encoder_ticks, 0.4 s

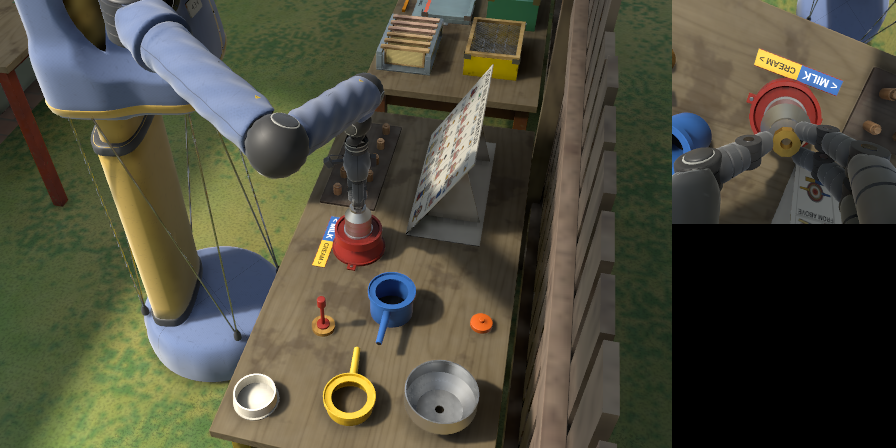R joints 86 50 -110 123 -72 -15 64, 574 -263 176, 0 0 -100, -11 99 0, 20, tips 0 -22 176, 15 21 178, -15 20 177. Torso joints 879. Base. Camera 698 -1681 1507, -9 70 -71, 100 9 -4
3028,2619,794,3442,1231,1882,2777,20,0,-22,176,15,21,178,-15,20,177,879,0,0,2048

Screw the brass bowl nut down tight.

2999,2624,827,3443,1213,1870,3290,5,0,-7,171,15,10,174,-15,12,174,881,0,0,2048
